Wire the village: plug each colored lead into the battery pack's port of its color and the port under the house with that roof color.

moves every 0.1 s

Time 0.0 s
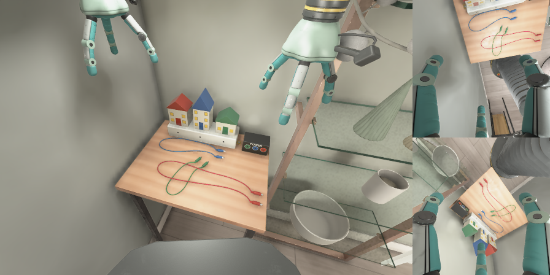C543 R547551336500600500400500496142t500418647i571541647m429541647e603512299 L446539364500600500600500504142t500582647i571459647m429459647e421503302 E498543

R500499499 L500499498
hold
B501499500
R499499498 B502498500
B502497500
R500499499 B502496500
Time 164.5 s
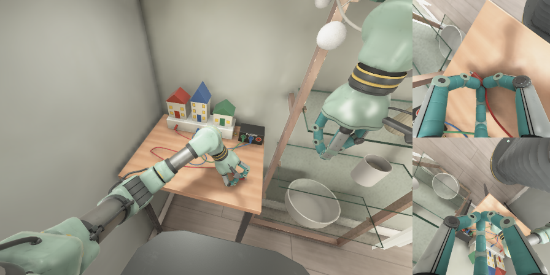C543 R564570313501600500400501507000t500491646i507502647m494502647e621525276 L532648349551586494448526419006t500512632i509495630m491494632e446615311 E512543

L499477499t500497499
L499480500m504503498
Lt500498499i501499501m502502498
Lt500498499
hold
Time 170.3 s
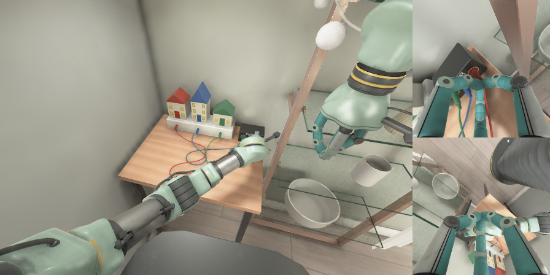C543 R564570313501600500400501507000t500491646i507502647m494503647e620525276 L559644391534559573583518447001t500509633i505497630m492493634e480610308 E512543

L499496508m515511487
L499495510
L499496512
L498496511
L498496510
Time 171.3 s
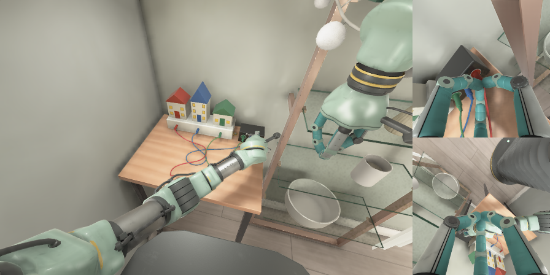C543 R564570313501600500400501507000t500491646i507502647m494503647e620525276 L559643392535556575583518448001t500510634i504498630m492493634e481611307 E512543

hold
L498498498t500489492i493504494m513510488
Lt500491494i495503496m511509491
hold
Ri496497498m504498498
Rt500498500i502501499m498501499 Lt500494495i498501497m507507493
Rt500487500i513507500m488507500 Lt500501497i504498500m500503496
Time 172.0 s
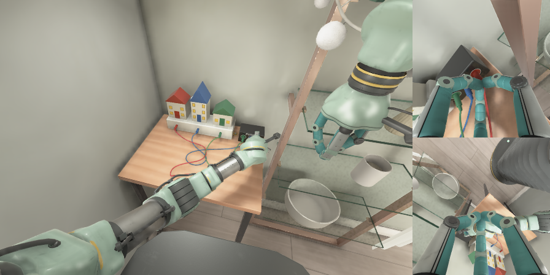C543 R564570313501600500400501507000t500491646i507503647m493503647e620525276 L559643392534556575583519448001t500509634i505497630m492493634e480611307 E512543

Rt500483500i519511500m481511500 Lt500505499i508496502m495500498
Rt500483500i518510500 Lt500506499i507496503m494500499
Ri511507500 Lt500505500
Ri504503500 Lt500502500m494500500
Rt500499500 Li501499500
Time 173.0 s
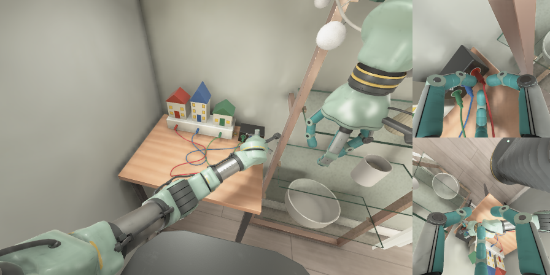C543 R564570313501600500400501507042t500471646i525514646m475514647e620525276 L558642390534556575583519448026t500521633i517490633m479489633e479612306 E512543

L480467490498502504500e484500508
L473460489498502507500t500503499m497497500e483499509
L472455487499502512500m504500501e491496508
L476453485500501516500m506501501e503492506
L485457485501499516500e514489504
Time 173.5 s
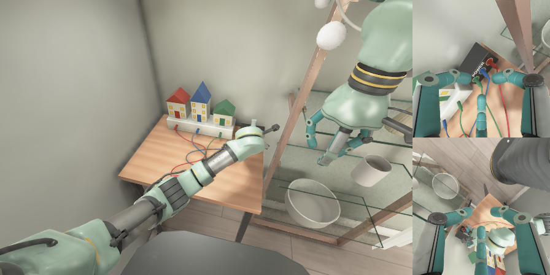C543 R564570313501600500400501507040t500472646i524514646m476514647e621525276 L549626385529562573579528445042t500528632i524486633m473485633e474612309 E512543

L492464486501498514500
L497478490
L498488495500499504500
hold
hold
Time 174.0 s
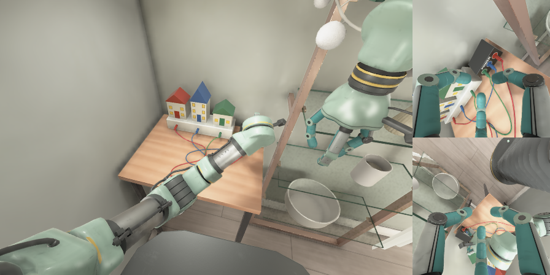C543 R564570313501600500400501507040t500472646i524514646m476514647e620525276 L546617382520564574575538447040t500528632i524486633m476486633e479610309 E512543

hold
hold
hold
hold
R498498498
hold
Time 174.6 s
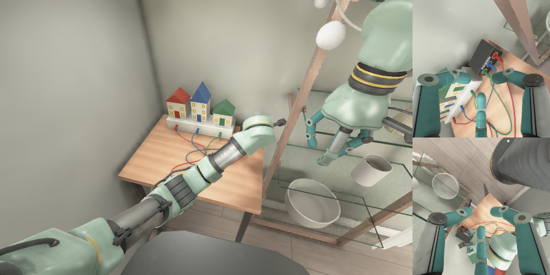C543 R564570313501600500400501507040t500472646i524514646m476514647e620525276 L547617382520564574575538447040t500528632i524486633m476486633e479610309 E512543

hold
hold
hold
hold
hold
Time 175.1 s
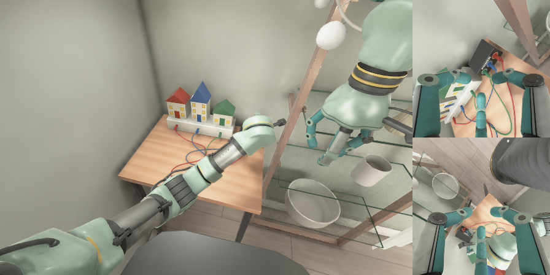C543 R564570313501600500400501507040t500472646i524514646m476514647e620525276 L547617382520564574575538447040t500528632i524486633m476486633e479610309 E512543

hold
hold
hold
hold
hold
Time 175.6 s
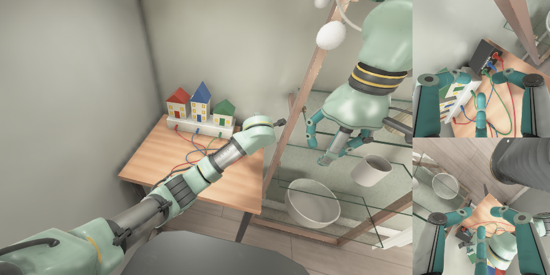C543 R564570313501600500400501507040t500472646i524514646m476514647e620525276 L547617382520564574575538447040t500528632i524486633m476486633e479610309 E512543

done
